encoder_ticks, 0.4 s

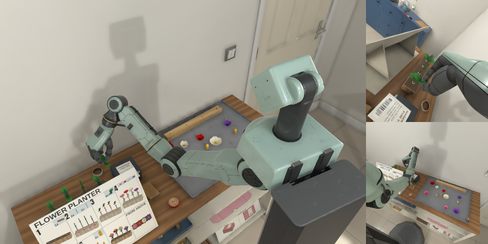R joints -28 50 72 42 -110 -62, 587 415 220, -3 3 -100, -33 94 4, 1, tips 20 41 148, 21 69 150, 8 53 83, -13 49 74. Torso joints 635. Base. Camera -337 438 1215, 68 -30 -67, -41 -91 -1
1735,2617,2865,2527,795,1337,1,20,41,148,21,69,150,8,53,83,-13,49,74,635,0,0,2048

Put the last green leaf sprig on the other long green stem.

1638,2689,2741,2513,856,1326,0,19,44,148,22,66,149,8,53,82,-13,49,74,635,0,0,2048
